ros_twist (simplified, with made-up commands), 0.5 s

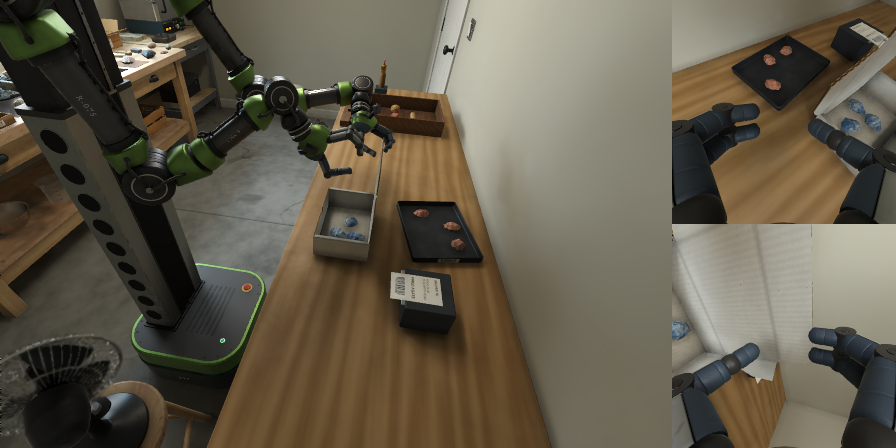R 612 -23 1075, 93 2 -36, 36 -3 93, 48, tips 0 -33 129, 12 32 131, -12 32 131. L 674 216 981, 63 -53 -57, -64 -77 0, 47, tips 0 33 130, 12 -32 131, -12 -32 131. Base. Camera 651 -719 1476, -9 75 -66, 99 16 5

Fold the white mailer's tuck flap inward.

right_twist: {linear: {x: 0.003, y: -0.001, z: 0.003}, angular: {x: 0.00, y: 0.00, z: 0.00}}
right_gripper: {position: 0.048}
right_thumb: {thumb_x: 0.000, thumb_y: 0.000, thumb_z: 0.000}
right_index: {index_x: 0.000, index_y: 0.000, index_z: 0.000}
right_middle: {middle_x: 0.000, middle_y: 0.000, middle_z: 0.000}
left_twist: {linear: {x: 0.000, y: 0.000, z: 0.000}, angular: {x: 0.00, y: 0.00, z: 0.00}}
left_gripper: {position: 0.047}
left_thumb: {thumb_x: 0.000, thumb_y: 0.000, thumb_z: 0.000}
left_index: {index_x: 0.000, index_y: 0.000, index_z: 0.000}
left_middle: {middle_x: 0.000, middle_y: 0.000, middle_z: 0.000}
cmd_vel: {linear: {x: 0.000, y: 0.000}, angular: {z: 0.000}}
